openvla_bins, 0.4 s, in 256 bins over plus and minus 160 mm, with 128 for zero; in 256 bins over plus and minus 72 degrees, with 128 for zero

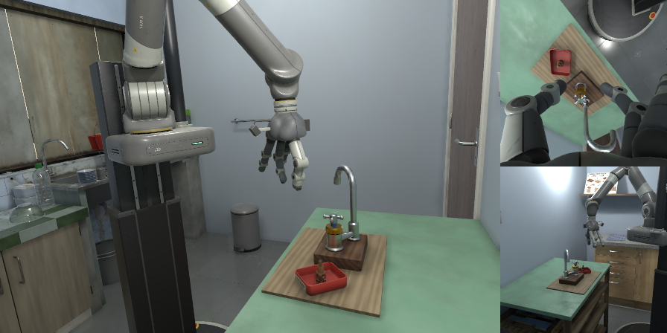R 105 31 824, 8 98 19, -33 -16 93, 59, tips 0 -43 176, 30 124 158, 0 40 178, -30 124 157. Base. Camera 473, -8 -98 -20

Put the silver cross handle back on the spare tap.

124 126 127 128 128 128 100 128 128 128 128 128 128 128 128 128 128 128 128 128 128 128
